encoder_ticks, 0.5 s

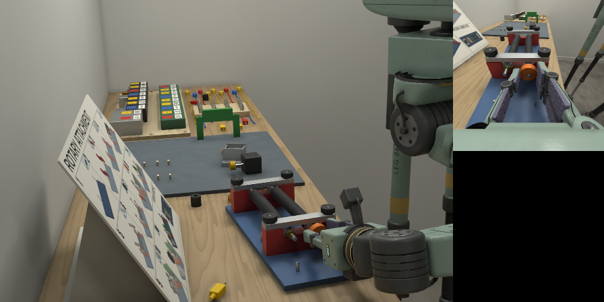R joints -75 83 87 92 23 99 90, 606 52 52, -42 -87 -27, -90 43 0, 29. Torso joints 592. Base. Camera 1323 672 483, -62 -73 -29, -76 65 -5
1197,2987,3043,3094,2305,3177,3069,29,592,0,0,2048

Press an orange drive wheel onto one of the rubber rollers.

1199,2986,3042,3099,2305,3177,3068,44,592,0,0,2048
